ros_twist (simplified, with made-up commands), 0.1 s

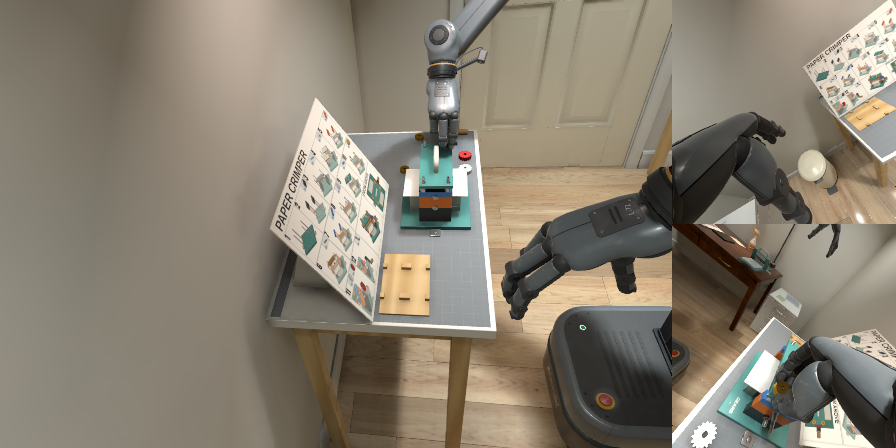R 567 -171 942, 0 8 -100, 8 99 8, 17, tips 16 29 123, 25 62 124, 6 62 125, -13 41 57. L 479 426 1159, 0 0 -100, -100 -1 0, 96, tips 17 13 122, 29 -106 123, 6 -107 125, -18 -107 121. Base. Camera 643 778 1609, 17 -70 -69, -99 -10 -14

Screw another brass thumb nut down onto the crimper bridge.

right_twist: {linear: {x: 0.001, y: 0.004, z: 0.003}, angular: {x: 0.02, y: 0.00, z: -1.83}}
right_gripper: {position: 0.002}
right_thumb: {thumb_x: 0.000, thumb_y: 0.000, thumb_z: 0.000}
right_index: {index_x: 0.000, index_y: 0.000, index_z: 0.000}
right_middle: {middle_x: 0.000, middle_y: 0.000, middle_z: 0.000}
right_ring: {ring_x: 0.000, ring_y: 0.000, ring_z: 0.000}
left_twist: {linear: {x: 0.000, y: 0.000, z: 0.000}, angular: {x: 0.00, y: 0.00, z: 0.00}}
left_gripper: {position: 0.096}
left_thumb: {thumb_x: 0.000, thumb_y: 0.000, thumb_z: 0.000}
left_index: {index_x: 0.000, index_y: 0.000, index_z: 0.000}
left_middle: {middle_x: 0.000, middle_y: 0.000, middle_z: 0.000}
left_ring: {ring_x: 0.000, ring_y: 0.000, ring_z: 0.000}
cmd_vel: {linear: {x: 0.000, y: 0.000}, angular: {z: 0.00}}
